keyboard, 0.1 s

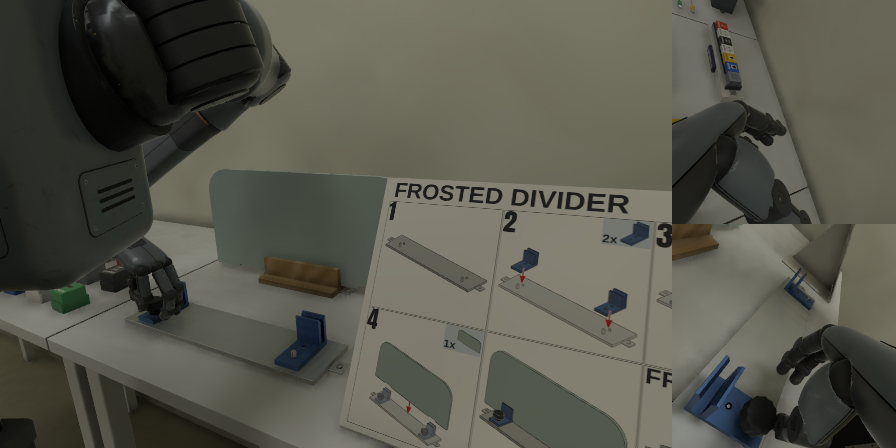R -321 318 663, 0 100 -1, 87 0 -50, 40, tips 8 25 121, 27 82 125, 6 82 124, -13 41 66. L -447 -12 877, 77 38 51, 63 -40 -66, 96, tips 17 13 122, 29 -106 123, 6 -107 125, -18 -107 121. Base. Camera 363, -1 28 96, 100 5 0

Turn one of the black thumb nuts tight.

R> d6 w4 z21 thumb -1 -3 -1 B 0 0 0.1
